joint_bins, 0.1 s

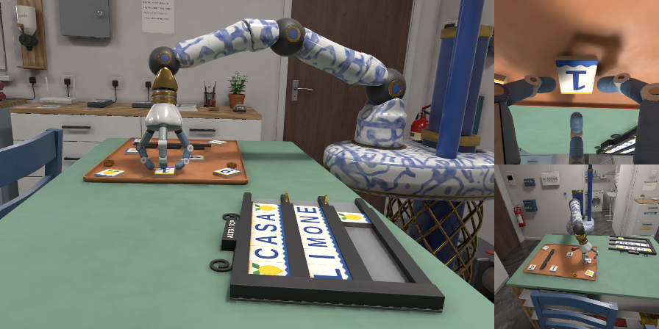R joints -7 63 8 48 10 68 -145, 676 189 27, -2 29 -96, -88 44 15, 58, tips 0 -37 138, 32 18 138, -32 18 138. Torso joints 545. Base. Camera 593 1081 259, -12 -96 -24, -99 12 4

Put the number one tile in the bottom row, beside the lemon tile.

128 130 128 127 128 127 128 98 128 130 126 126 126 126 130 127 126 128 128 128 128
